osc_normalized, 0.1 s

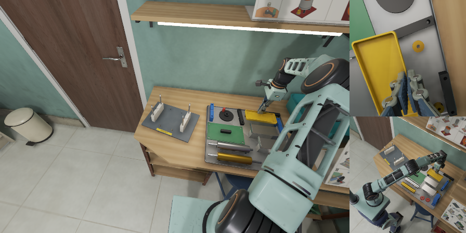R 625 -263 113, 1 0 -100, 100 -6 1, 2. Base. Camera -4 146 737, 63 9 -77, 14 -99 0

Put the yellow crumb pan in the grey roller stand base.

[-0.003, 0.101, 0.114, 0.007, -0.010, -0.016, 1.00, 0.000, 0.000, 0.000]
